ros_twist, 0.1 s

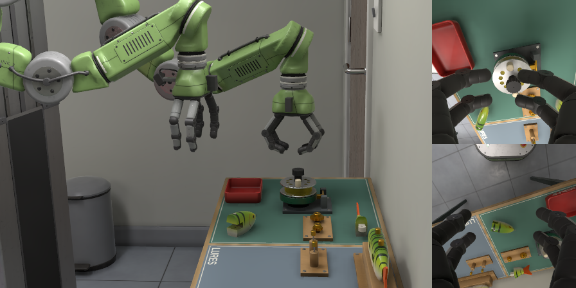R 394 -17 975, 0 0 -100, 0 100 0, 85, tips 18 -51 147, 18 51 147, -18 51 147, -18 -51 147. L 548 171 900, 0 -6 -100, 100 6 0, 30, tips 18 23 131, 18 -23 130, -18 -23 130, -18 23 130. Base. Camera 1023 -1315 1359, -40 88 -27, 92 40 -4

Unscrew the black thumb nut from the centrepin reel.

right_twist: {linear: {x: 0.000, y: 0.000, z: 0.000}, angular: {x: 0.00, y: 0.00, z: 0.00}}
right_gripper: {position: 0.086}
right_thumb: {thumb_x: 0.000, thumb_y: 0.000, thumb_z: 0.000}
right_index: {index_x: 0.000, index_y: 0.000, index_z: 0.000}
right_middle: {middle_x: 0.000, middle_y: 0.000, middle_z: 0.000}
right_ring: {ring_x: 0.000, ring_y: 0.000, ring_z: 0.000}
left_twist: {linear: {x: 0.004, y: -0.086, z: -0.002}, angular: {x: -0.01, y: 0.04, z: -1.85}}
left_gripper: {position: 0.030}
left_thumb: {thumb_x: 0.000, thumb_y: 0.000, thumb_z: 0.000}
left_index: {index_x: 0.000, index_y: 0.000, index_z: 0.000}
left_middle: {middle_x: 0.000, middle_y: 0.000, middle_z: 0.000}
left_ring: {ring_x: 0.000, ring_y: 0.000, ring_z: 0.000}
cmd_vel: {linear: {x: 0.000, y: 0.000}, angular: {z: 0.00}}
